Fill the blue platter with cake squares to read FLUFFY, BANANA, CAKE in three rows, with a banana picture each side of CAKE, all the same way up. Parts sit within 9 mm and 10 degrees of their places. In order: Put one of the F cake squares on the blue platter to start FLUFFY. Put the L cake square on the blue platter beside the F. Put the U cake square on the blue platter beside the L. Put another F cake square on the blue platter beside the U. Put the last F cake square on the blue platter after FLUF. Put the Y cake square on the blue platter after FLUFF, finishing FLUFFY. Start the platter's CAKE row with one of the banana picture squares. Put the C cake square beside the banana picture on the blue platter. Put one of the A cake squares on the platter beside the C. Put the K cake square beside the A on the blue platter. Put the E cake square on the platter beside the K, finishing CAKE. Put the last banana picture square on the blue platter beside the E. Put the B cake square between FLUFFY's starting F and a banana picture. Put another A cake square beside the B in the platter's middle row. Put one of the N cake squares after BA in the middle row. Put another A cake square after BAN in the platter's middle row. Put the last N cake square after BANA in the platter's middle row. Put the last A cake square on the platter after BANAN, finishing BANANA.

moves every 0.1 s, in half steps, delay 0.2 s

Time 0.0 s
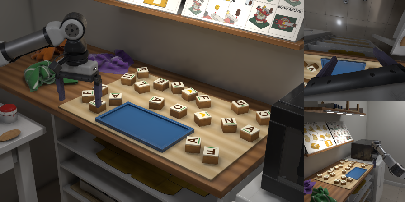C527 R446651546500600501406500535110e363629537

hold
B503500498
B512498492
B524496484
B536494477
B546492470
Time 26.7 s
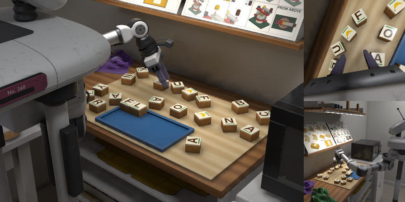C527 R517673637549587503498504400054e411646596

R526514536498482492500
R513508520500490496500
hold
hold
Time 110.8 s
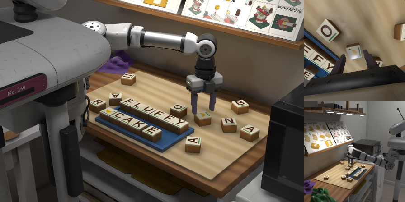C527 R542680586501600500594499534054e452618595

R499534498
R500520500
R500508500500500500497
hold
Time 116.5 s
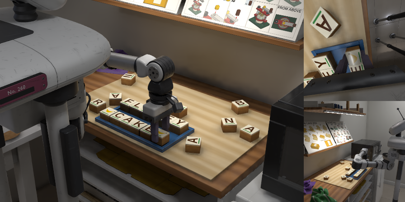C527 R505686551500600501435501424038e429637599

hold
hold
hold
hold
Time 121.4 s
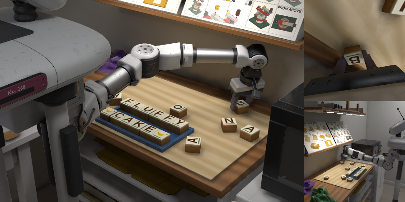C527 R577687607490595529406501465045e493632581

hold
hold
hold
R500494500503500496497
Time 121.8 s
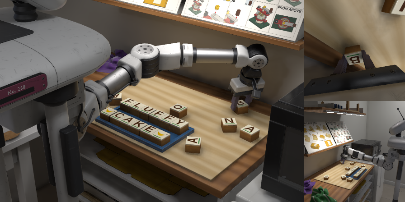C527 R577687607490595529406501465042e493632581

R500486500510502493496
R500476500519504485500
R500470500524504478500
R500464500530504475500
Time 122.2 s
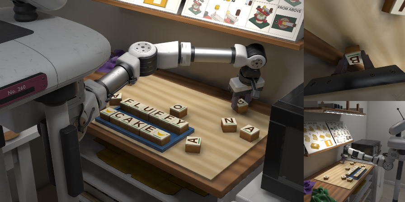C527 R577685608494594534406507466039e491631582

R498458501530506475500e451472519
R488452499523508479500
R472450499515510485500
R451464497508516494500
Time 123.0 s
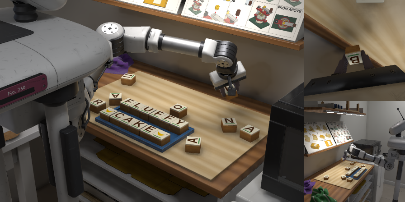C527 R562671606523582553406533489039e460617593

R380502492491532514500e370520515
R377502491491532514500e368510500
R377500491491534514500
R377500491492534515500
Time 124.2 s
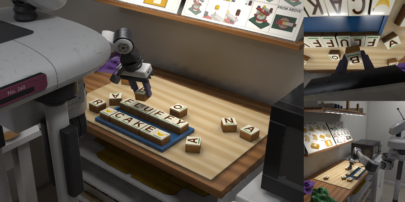C527 R485671600523593527416505555039e382629578

R436502496500518509500
R462502498
R482502501499506503500
R493502499
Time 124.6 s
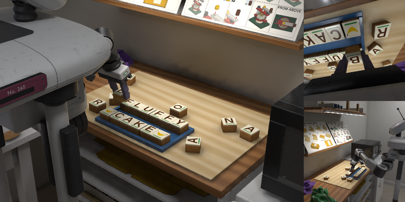C527 R472671599521595525424500565039e373633569

hold
hold
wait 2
R500516500
R499532498
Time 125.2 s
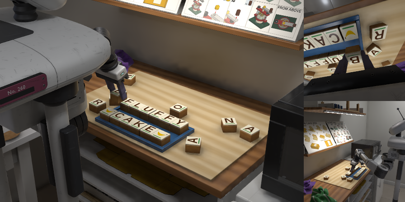C527 R470672599521595524425499566039e371634568

R499546498
R500552500
R500546500
R500534500
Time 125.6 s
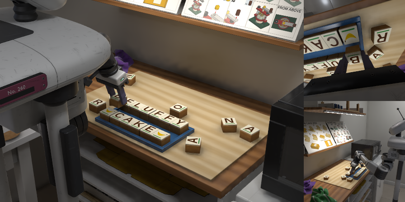C527 R470679599521595524425500566039e370638568

R500522500
R500512500500500500509
hold
hold
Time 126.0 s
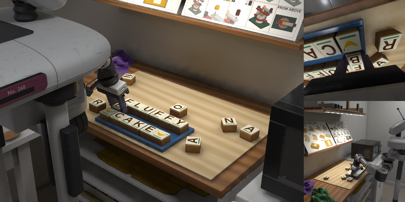C527 R470686599521595524425500566039e370641568

hold
hold
hold
hold
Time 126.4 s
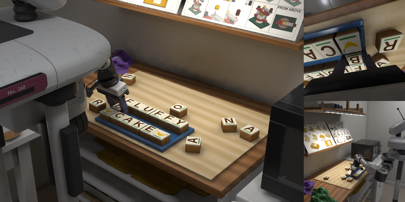C527 R470686599521595524425500566048e370641568

hold
R500490500
R500480500
R500468500
R498462501500498500500
R498462508496494502500
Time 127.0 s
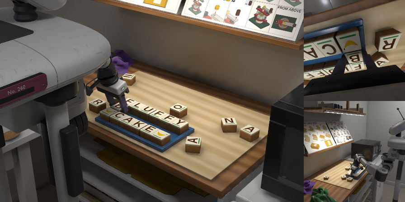C527 R470683599521595524425500566048e370639568

R497468515492486502506
R495482528488476502500
R490494541483466502500
R488500554480454504500
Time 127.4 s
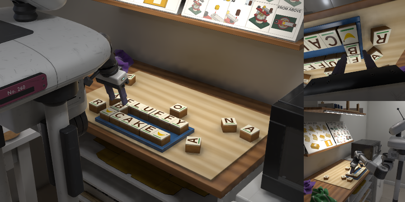C527 R470676600519596522422501562048e372635569

R488500561476446506500
R487504564478444510500
R487508559481448510500
R489514547485458510500
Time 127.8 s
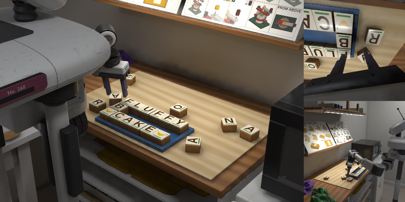C527 R467675613509599511404506528054e380630575

R492518536490468507500
R496514522496480505500
R497506511497490504500
hold
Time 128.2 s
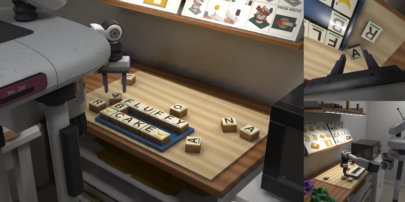C527 R466678622501600502400501501054e385628579

R498500501500500500500
R500500500
hold
hold
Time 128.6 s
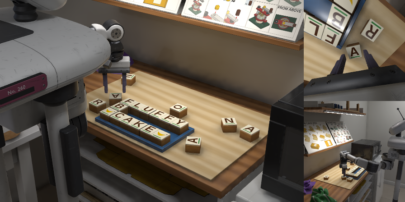C527 R465679623500600501400500497054e386628580

R500508500
R500520500
R499534498
R500540500500500500497
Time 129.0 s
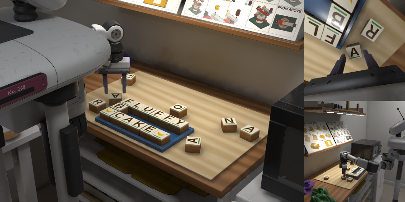C527 R465681623500600501400500497054e386629580

R500534500
R500522500
hold
hold
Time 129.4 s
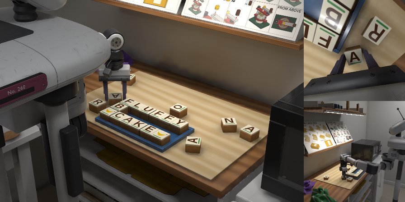C527 R465688623500600501400500497054e385632581

R500500500502500499497
hold
R500500500500500500497
hold
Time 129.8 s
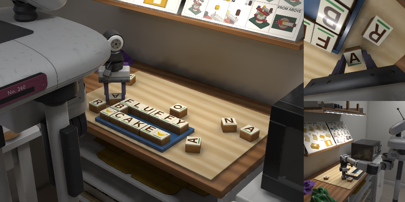C527 R465688623500600502400500497048e385632580

R500500500500500500497
hold
hold
hold
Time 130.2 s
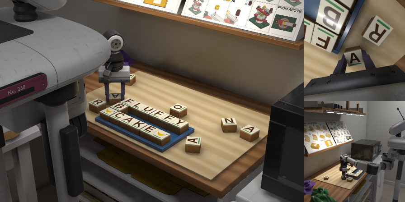C527 R465688623500600502400500497043e385632580

R500494500500500500497
R500484500500500500496
R500468500
R500456500
R503450496500492500500
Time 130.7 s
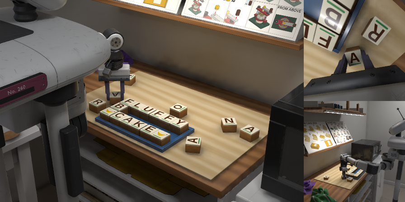C527 R465684623500600502400500497040e385631580

R504452491499482498500
R508458485499468498500
R509468479498454501500
R513478470498442501500
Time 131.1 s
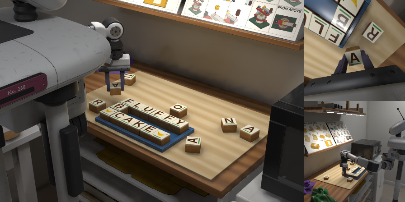C527 R466674621501600502401501484039e385625579

R518488465500432500500
R517494464500424500500
R518498461499422498500
R518500461499422498500e501494497
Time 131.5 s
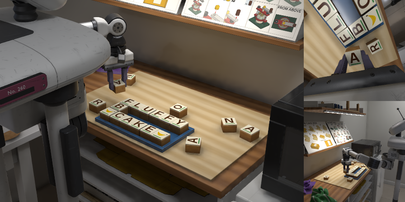C527 R469671615500600502416501446039e386620578

R518500461500422500500e503496501
R519502463498422501500e504506507
R519500463500422500500e505502504
R519500463500422500500e504500503
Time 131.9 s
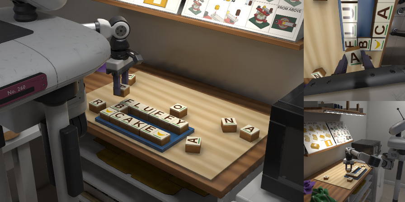C527 R472671607500600501460501409039e387617577

R518500461500422500500e505502504
R518500461499420498500e505494502
R517500464499422498500e506506508
R515498465498426501500e508500507
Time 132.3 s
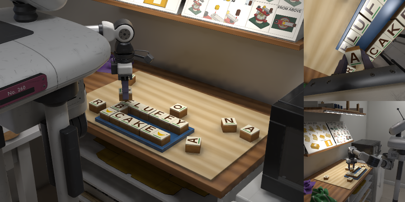C527 R476672599500600501516501401039e388617578

R514500467498432501500e509502509
R513502473500446500500e507510510
R510504481500460500500e506508508
R505504488500476500500
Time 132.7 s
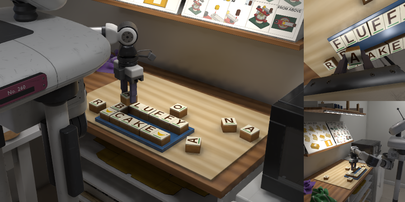C527 R480672591500600501566501425039e390618580

R503504494500488500500
R501502497500494500500
hold
hold
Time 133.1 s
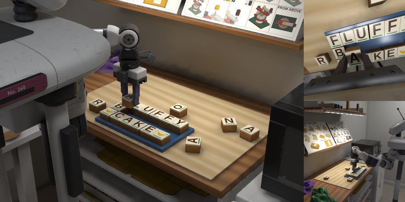C527 R481673589500600501575501434039e391617580

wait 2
R500514500
R500530500498500501500
R499544498
R499550498
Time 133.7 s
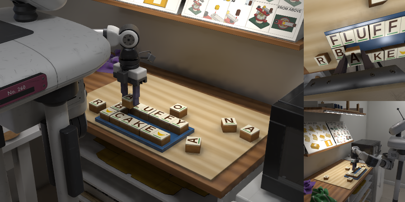C527 R481674589499600501575501434039e391618580

R500546500
R500536500
R500522500
R500512500500500500509
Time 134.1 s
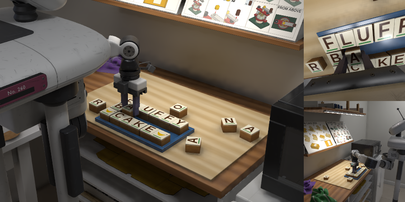C527 R480684589499600500575501434039e391622582

hold
hold
hold
hold
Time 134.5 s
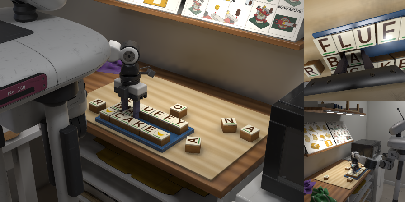C527 R480687589499600500575501434039e391623582

hold
hold
hold
R500490500
R500480500
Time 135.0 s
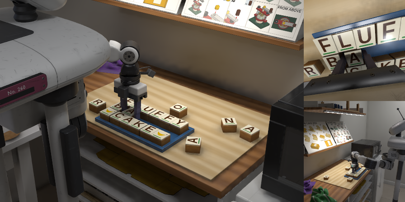C527 R480687589499600500575501434048e391623582

R500468500
R499462503500498500500
R499460512499490498500
R498462526498482496506
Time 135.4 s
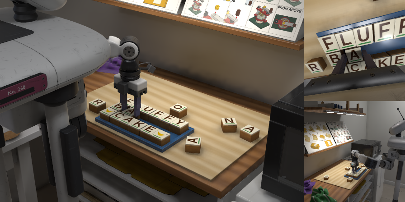C527 R480682589499600500575501434048e391621581

R496470548496468493500
R497480570494452489500
R494490590491436487500
R495496605488428486500
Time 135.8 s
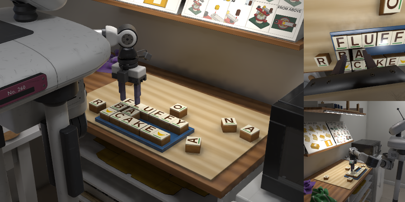C527 R480674599505600498589495454054e389619579

R493500613486422487500
R494502615483420489500
R493502617480420488500
R495500616476420490500
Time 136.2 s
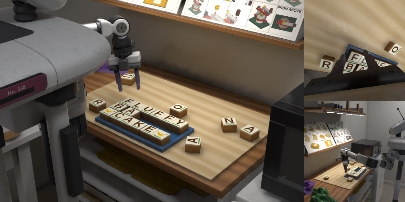C527 R479673622517598493598484510054e390621581

R495500616475420491500
R495502616473422492500
R493508610471428493500
R497514599471436493500
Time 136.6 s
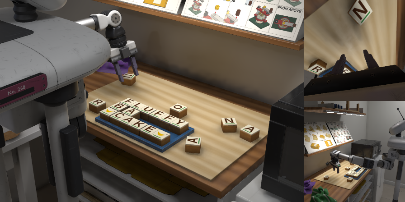C527 R477673647531594488574484565054e399625588

R498520581477448494500
R497520558483462498500
R498514535488476499500
R501508518495488498500
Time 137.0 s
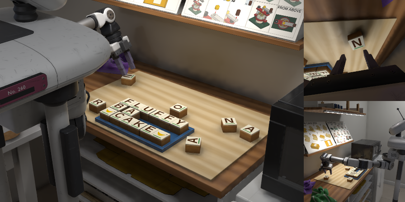C527 R476676664540591485545495589054e409630593

R502504508500494500500
R501502502500498500500
hold
hold
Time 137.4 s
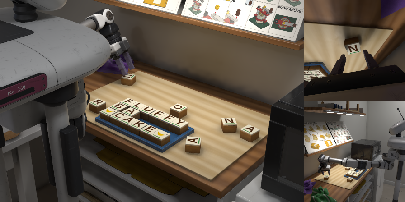C527 R476677667541590485537499593054e413632595

hold
R500508500
R501518502
R500532500
R500540500500500500497
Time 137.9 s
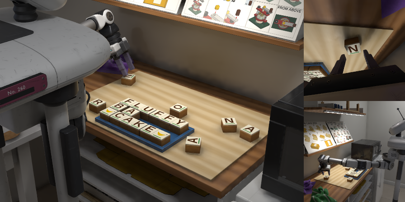C527 R476678667541590484537499593054e413632595

R500534500
R500522500
R500510500501500502496
hold
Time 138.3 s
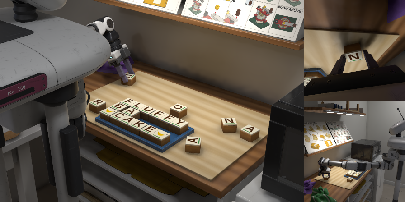C527 R476686667542590484537499593054e412636596

hold
hold
R500498500500500500497
hold
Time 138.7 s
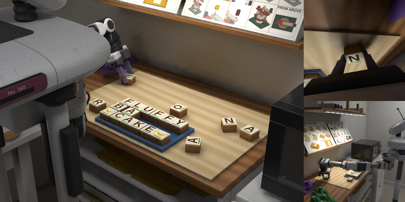C527 R476686667541590485537499593050e412636596

R500500500500500500497
hold
R498500501500500500497
hold
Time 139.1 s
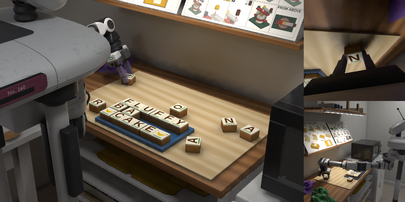C527 R476686667541590485537499593045e412636596

hold
hold
R500500500500500500497
R500500500500500500496
hold
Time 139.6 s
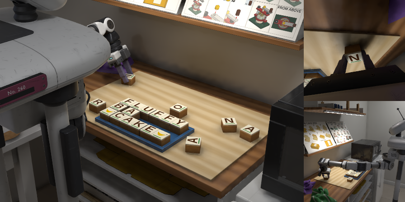C527 R476686668541590485537499593041e412636596

hold
R500494500
R500486500
R500470500
R501456497500502500500
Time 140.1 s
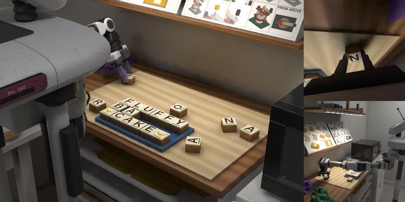C527 R476686668541590485537499593039e412636596

R502450487500508500500
R505450475500516500500
R508458455500528500500
R510468433500542500500
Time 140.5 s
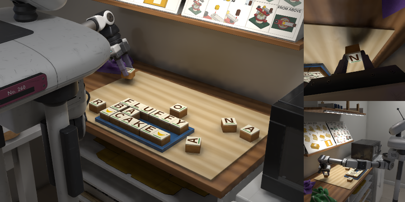C527 R476677666540590484540499592039e413632595

R514482413500554500500
R518492399498562501500
R518498390497568499500
R519498388497572499500
